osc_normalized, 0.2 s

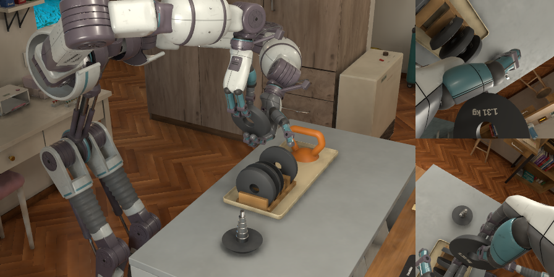R 650 -63 363, 2 36 -93, -6 -93 -36, 10, tips 21 44 153, 33 75 155, 10 75 155. L 653 -42 265, -7 -100 0, 1 0 100, 0, tips 123 -79 91, 30 -60 150, 7 -61 148. Base. Camera 1370 -1358 1004, -49 75 -45, 84 54 -3

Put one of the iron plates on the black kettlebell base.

[0.036, -0.169, -0.050, 0.214, -0.017, -0.083, 1.00, 0.000, 0.000, 0.000, 0.007, -0.001, -0.004, -0.002, -0.007, -0.003, 0.065, -0.081, -0.014, 0.026, -0.002, -0.073, 0.99, 0.000, 0.000, 0.000, -0.004, -0.002, -0.006, 0.000, 0.000, 0.000, 0.000, 0.000, 0.000]
